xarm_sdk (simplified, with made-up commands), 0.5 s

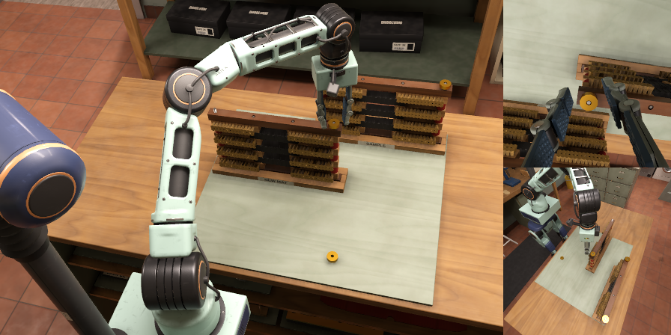R 584 -200 1125, 0 0 -100, -40 92 0, 44. Base. Camera -403 -382 2131, 60 26 -76, 27 -96 -11
arm.set_servo_cartesian([584.3, -199.6, 1125.2, -179.9, -0.1, -156.4])
arm.set_gripper_position(270)
base.move(0.0, 0.0, 0.0)

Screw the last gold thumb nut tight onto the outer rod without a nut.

arm.set_servo_cartesian([462.2, -221.7, 1143.3, -180.2, -0.1, -113.5])
arm.set_gripper_position(274)
base.move(-0.1, 0.1, 0.0)
